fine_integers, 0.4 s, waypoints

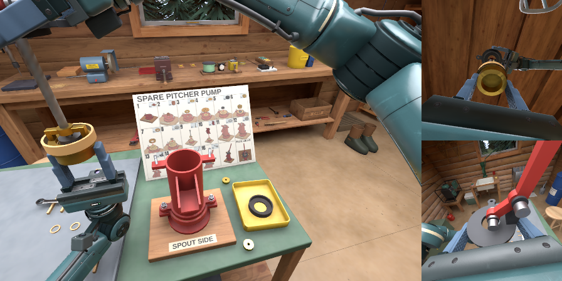R 411 157 485, -9 91 -41, 99 11 4, 91. L 419 155 302, 0 0 100, 7 -100 0, 58. Base. Head -11 34. Camera 117 -17 508, 81 -16 -57, -20 -98 0
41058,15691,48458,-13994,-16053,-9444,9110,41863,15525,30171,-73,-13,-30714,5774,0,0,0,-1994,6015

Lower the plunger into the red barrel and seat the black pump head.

41017,15533,48934,-13827,-16073,-9561,8137,41759,15466,30243,-36,113,-29202,4880,48,-1,-7,-1983,6005
